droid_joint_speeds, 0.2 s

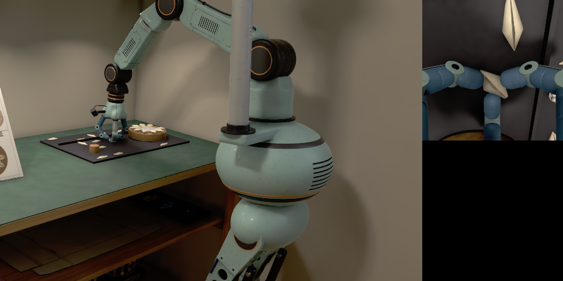R joints -4 60 78 2 34 36, 594 50 7, 5 3 -100, 84 -55 3, 20, tips 0 -19 131, 15 8 132, -16 9 132. Torso joints 314. Base. Camera -804 1252 518, 60 -76 -25, -77 -63 9

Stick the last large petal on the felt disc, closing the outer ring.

[0.00, -0.08, 0.04, 0.00, 0.04, 0.00, 0.96, 0.000, 0.000, 0.000, 0.000, 0.000, 0.000, 0.000, 0.000, 0.000, 0.000, 0.000, 0.000, 0.00]
